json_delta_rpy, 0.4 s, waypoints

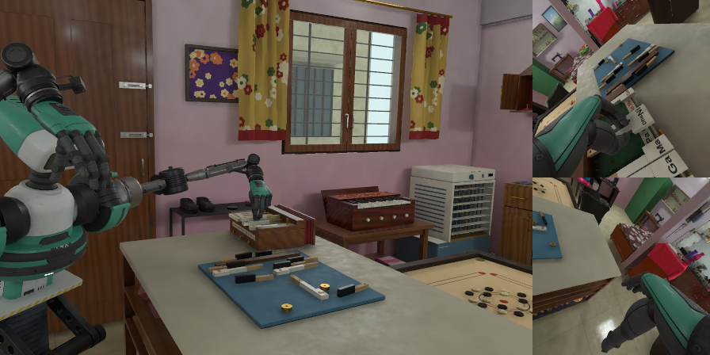R 482 -240 359, 0 0 -100, 100 0 0, 96, tips 15 -12 123, 21 106 124, 4 106 125, -13 107 122, -28 104 102. L 415 662 104, -2 -6 -100, -71 71 -3, 9, tips 14 -34 124, 24 -58 126, 6 -58 126, -10 -42 59, -21 -41 53. Base. Camera 1065 -789 466, -38 91 -13, 92 39 2

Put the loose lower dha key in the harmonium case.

{"right": {"position": {"x": -0.3, "y": 0.2, "z": 0.2}}, "left": {"position": {"x": -1.0, "y": 0.1, "z": -6.9}, "grip": 0.00, "thumb": {"thumb_x": -0.4, "thumb_y": -6.3, "thumb_z": -1.9}, "index": {"index_x": -0.8, "index_y": 2.0, "index_z": -0.5}, "middle": {"middle_x": -0.8, "middle_y": 3.8, "middle_z": -1.8}, "ring": {"ring_x": -0.2, "ring_y": 0.7, "ring_z": 0.8}, "little": {"little_x": 0.3, "little_y": 0.0, "little_z": -0.1}}}
